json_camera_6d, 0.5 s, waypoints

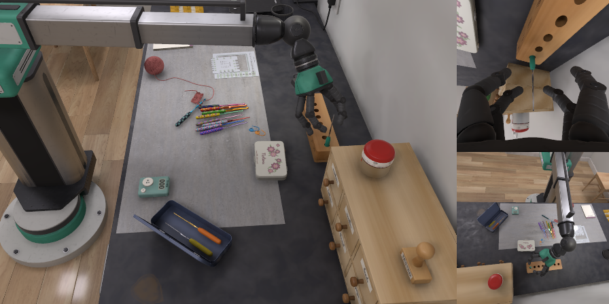R 254 -73 1003, 36 92 17, 86 -39 33, 97, tips 18 -43 147, 18 70 147, -18 26 147, -18 -26 146. Camera 801, -3 -68 -73
{"arm": {"position": [0.254, -0.073, 1.003], "rotation": [-0.366, -0.025, 0.930, 0.859, -0.392, 0.328], "gripper": 0.097, "thumb": [0.018, -0.043, 0.147], "index": [0.018, 0.070, 0.147], "middle": [-0.018, 0.026, 0.147], "ring": [-0.018, -0.026, 0.146]}}

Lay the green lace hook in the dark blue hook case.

{"arm": {"position": [0.255, -0.036, 1.043], "rotation": [-0.363, -0.015, 0.932, 0.859, -0.392, 0.329], "gripper": 0.097, "thumb": [0.018, -0.042, 0.147], "index": [0.018, 0.070, 0.147], "middle": [-0.018, 0.026, 0.147], "ring": [-0.018, -0.026, 0.146]}}
